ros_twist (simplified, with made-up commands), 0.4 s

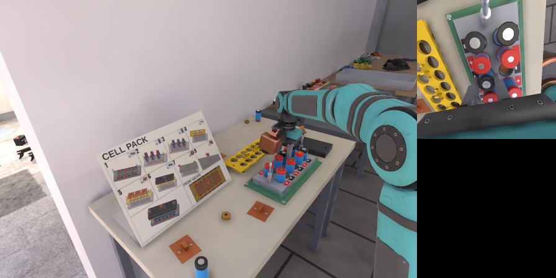R 363 -618 74, 0 0 -100, -94 35 0, 31. Base. Camera 292 273 605, 36 -81 -46, -92 -39 -5

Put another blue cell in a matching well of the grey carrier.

twist: {linear: {x: 0.000, y: 0.001, z: 0.000}, angular: {x: 0.00, y: 0.01, z: 0.00}}
gripper: {position: 0.046}
cmd_vel: {linear: {x: 0.000, y: 0.000}, angular: {z: 0.000}}
